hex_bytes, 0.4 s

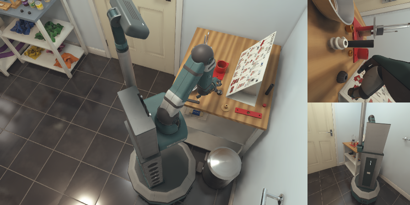R 365 1304 866, 69 73 -3, 9 -4 99, 33, tips 15 14 124, 15 80 126, 6 43 74. Base. Camera 2125, -5 86 51, 100 6 0

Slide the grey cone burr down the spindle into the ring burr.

8087F8806892A42A78A89800800800800800800800800800800800800
